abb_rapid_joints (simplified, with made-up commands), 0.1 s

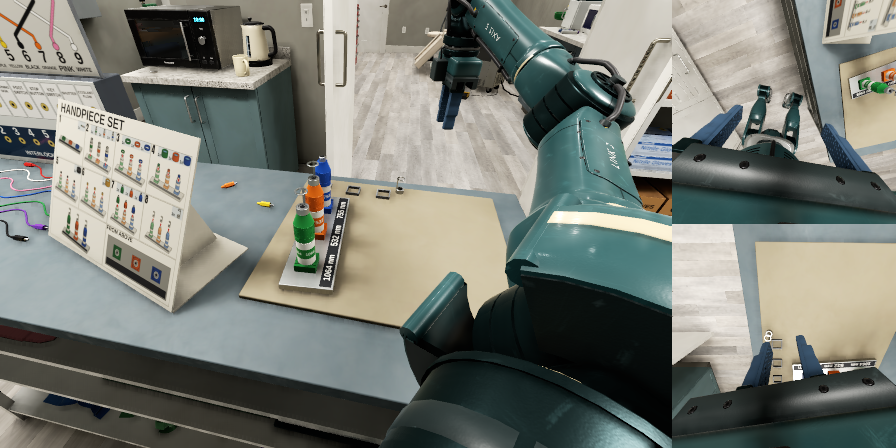R joints 114 77 -88 48 -103 112 -75, 360 -690 229, 1 0 -100, -69 72 -1, 34. L joints 150 10 -109 80 -32 97 -117, 352 7 402, 0 0 -100, 0 -100 0, 110. Torso joints 375. Base. Head -47 38. Camera 87 -63 456, 54 -58 -62, -73 -68 0
T_ROB_R: MoveAbsJ [114.3,76.8,-88.4,47.7,-103.4,111.9,-75.4], v10, fine, tool0;
T_ROB_R: g_MoveTo 34.0;
T_ROB_L: MoveAbsJ [149.9,10.4,-109.0,80.2,-31.9,97.4,-116.7], v10, fine, tool0;
T_ROB_L: g_MoveTo 110.0;
Set_torso [375.0];
Set_base [0.0,0.0,0.0];
Set_head [-47.0,38.0];

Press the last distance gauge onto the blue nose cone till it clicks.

T_ROB_R: MoveAbsJ [114.3,76.8,-88.4,47.8,-103.4,111.9,-75.4], v400, fine, tool0;
T_ROB_L: MoveAbsJ [150.0,10.4,-109.0,80.3,-31.9,97.4,-116.6], v150, fine, tool0;
Set_base [3.5,-5.4,4.7];
